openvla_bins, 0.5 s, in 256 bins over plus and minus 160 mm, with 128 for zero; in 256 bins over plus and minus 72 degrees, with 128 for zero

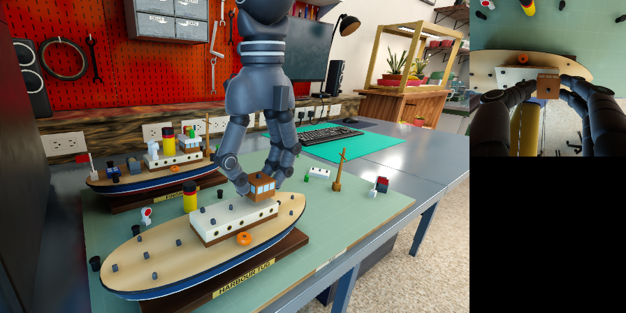R 38 37 385, 0 92 38, 83 -21 51, 37, tips 0 -29 176, 15 30 178, -15 30 178. Camera 1174, 3 -93 -36

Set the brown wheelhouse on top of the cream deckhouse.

128 135 131 128 128 128 36 128 128 128 128 128 128 128 128 128
